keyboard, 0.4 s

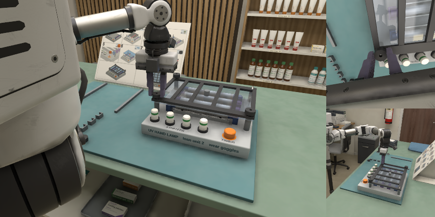R -17 278 612, 0 100 0, 96 0 -28, 26. Base. Camera 394, 0 48 88, 100 -1 0

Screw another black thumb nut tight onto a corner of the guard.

> z13
